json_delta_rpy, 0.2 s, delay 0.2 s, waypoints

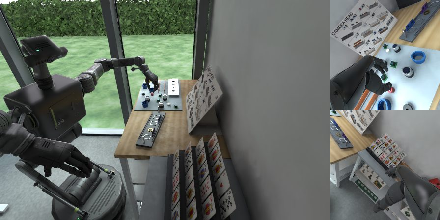R 449 -298 233, 1 0 -100, 88 48 1, 96, tips 15 -12 123, 21 106 124, 4 106 125, -13 107 122, -28 104 102. L 348 551 83, 1 0 -100, -97 23 -1, 33, tips 15 -22 124, 24 -71 125, 6 -71 125, -10 -40 66, -22 -39 60. Base. Camera 837 -506 654, -29 78 -55, 94 33 -3

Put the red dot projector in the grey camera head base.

{"right": {"position": {"x": 0.5, "y": -0.4, "z": -0.7}, "rotation": {"roll": 0.0, "pitch": 0.2, "yaw": 0.1}}, "left": {"position": {"x": -15.7, "y": 34.1, "z": -13.1}, "rotation": {"roll": 0.0, "pitch": 0.8, "yaw": -1.0}, "thumb": {"thumb_x": -0.2, "thumb_y": 0.3, "thumb_z": 0.1}, "index": {"index_x": 0.0, "index_y": 0.3, "index_z": -0.3}, "middle": {"middle_x": 0.0, "middle_y": -0.1, "middle_z": 0.0}, "little": {"little_x": 0.2, "little_y": 0.0, "little_z": 0.1}}, "base": {"forward": -0.1, "left": 0.1, "turn_left": 0.0}}
